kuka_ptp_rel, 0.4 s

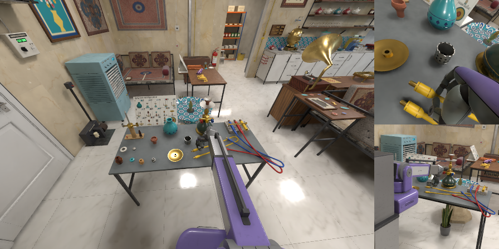R joints -3 80 157 20 -70 -22, 679 114 39, -42 8 -90, 83 43 -35, 0, tips 18 37 104, 19 58 105, 7 32 76, -8 29 69, -16 30 60. Torso joints 629. Base. Camera 41 176 858, 76 4 -65, 5 -100 0

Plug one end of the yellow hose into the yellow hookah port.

PTP_REL {A1 1.71, A2 1.32, A3 -25.6, A4 2.39, A5 7.05, A6 10.88}
SET_middle({middle_x 0.1, middle_y 0.2, middle_z -2.4})
SET_ring({ring_x 0.2, ring_y -0.1, ring_z -2.9})
SET_little({little_x -0.3, little_y 1.0, little_z -0.8})
